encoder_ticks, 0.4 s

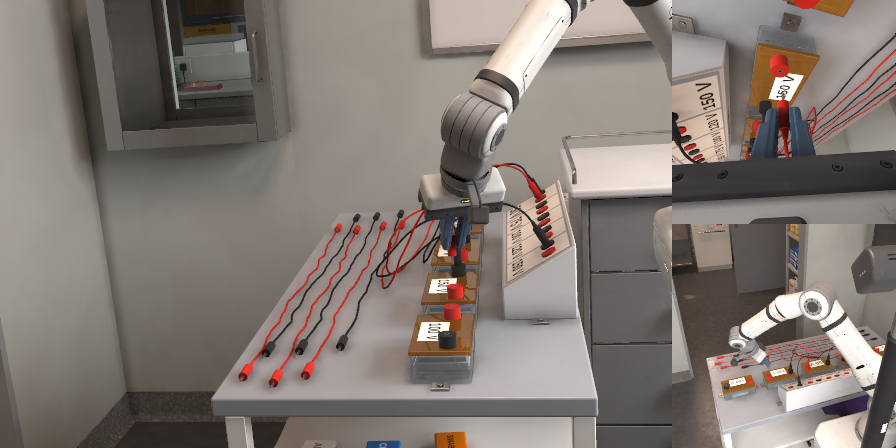R joints -47 35 96 -33 68 133, 492 296 141, 21 -52 -83, 93 37 0, 11. Torso joints 518. Camera 351 1624 516, 22 -94 -25, -97 -21 -9
1514,2449,3145,1668,2821,3564,11,518

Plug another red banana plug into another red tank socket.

1508,2475,3153,1650,2805,3592,0,518
